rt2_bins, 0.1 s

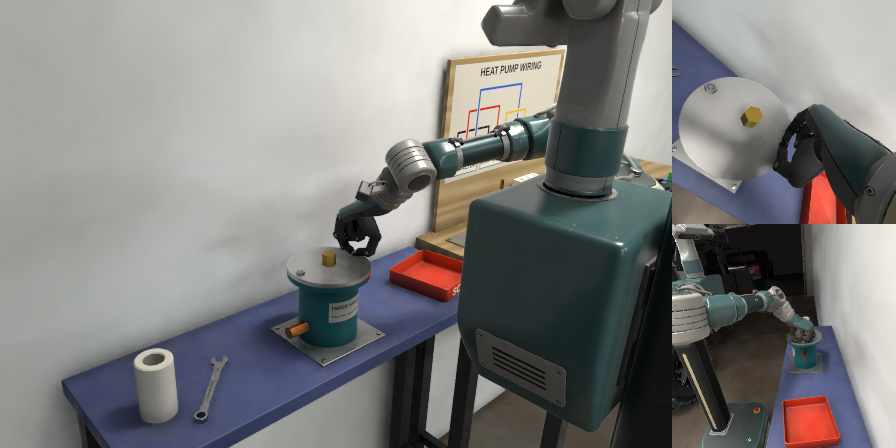R 506 -139 927, -2 0 -100, 100 7 -2, 1, tips 18 34 106, 18 58 108, 6 43 66, -10 40 59, -21 40 54. Camera -198 606 1407, 66 -65 -38, -69 -72 2

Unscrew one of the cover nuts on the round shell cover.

0 129 128 128 128 127 159 255 128 128 128 128 128 128 128 128 127 128 128 128 128 128 128
